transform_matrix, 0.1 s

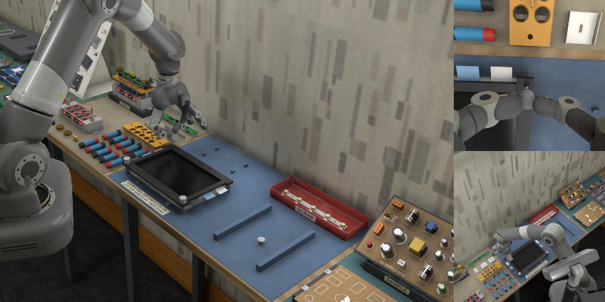R 465 417 79, 4 2 -100, 88 47 5, 10, tips 0 -20 158, 30 97 176, 0 13 160, -30 105 172. Base. Camera 222 -1080 899, 23 83 -50, 97 -25 3
matrix: -0.472 0.880 0.041 0.465 0.881 0.472 0.025 0.417 0.002 0.048 -0.999 0.079; gripper: 0.010; thumb: 0.000 -0.020 0.158; index: 0.030 0.097 0.176; middle: 0.000 0.013 0.160; ring: -0.030 0.105 0.172
base: 0.000 0.000 0.000

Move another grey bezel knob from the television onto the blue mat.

matrix: -0.473 0.880 0.041 0.467 0.881 0.472 0.024 0.415 0.002 0.048 -0.999 0.080; gripper: 0.000; thumb: 0.000 -0.012 0.154; index: 0.030 0.093 0.177; middle: 0.000 0.000 0.152; ring: -0.030 0.102 0.174
